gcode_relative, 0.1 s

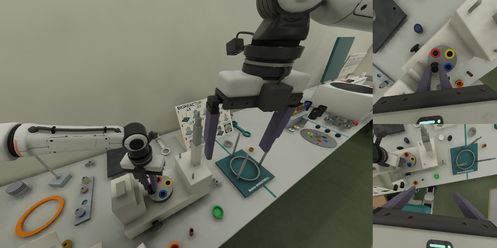R 336 -162 1160, 0 0 -100, 0 -100 0, 128. L 431 82 890, 0 0 -100, -26 -97 0, 22. Base. Head -9 35. Camera 157 -14 1371, 81 -13 -58, -16 -99 0

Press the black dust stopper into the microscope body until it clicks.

T2 G91 G1 X-0.2 Y-0.2 Z-2.2 A0.0 B0.0 C0.0 S13.2
